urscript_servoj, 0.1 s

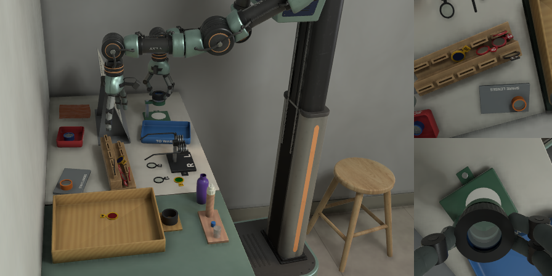R joints -3 8 94 8 -91 -146, 403 -282 115, 0 0 -100, -83 55 1, 46, tips 0 -32 145, 12 31 146, -12 32 146. L joints 49 -13 38 -9 -88 -106, 636 103 236, 0 0 -100, 44 90 0, 126, tips 0 75 145, 12 -74 147, -12 -74 147. Torso joints 945. Base. Camera 866 1666 1065, -29 -82 -50, -95 30 6
servoj([-0.0478, 0.1330, 1.6339, 0.1345, -1.5870, -2.5495]) # right
rq_move(162) # right
set_thumb([0.000, -0.032, 0.145]) # right
set_index([0.012, 0.031, 0.146]) # right
set_middle([-0.012, 0.032, 0.146]) # right
servoj([0.8533, -0.2310, 0.6715, -0.1530, -1.5384, -1.8422]) # left
rq_move(0) # left
set_thumb([0.000, 0.075, 0.145]) # left
set_index([0.012, -0.074, 0.147]) # left
set_middle([-0.012, -0.074, 0.147]) # left
set_torso([0.945])
set_base([0.000, 0.000, 0.0000])

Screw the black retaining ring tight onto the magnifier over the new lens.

servoj([-0.0512, 0.1283, 1.6407, 0.1226, -1.5859, -2.0724]) # right
rq_move(191) # right
set_thumb([0.000, -0.001, 0.133]) # right
set_index([0.012, 0.006, 0.139]) # right
set_middle([-0.012, 0.006, 0.139]) # right
servoj([0.8535, -0.2305, 0.6706, -0.1523, -1.5377, -1.8426]) # left
set_base([0.000, 0.000, -0.0004])
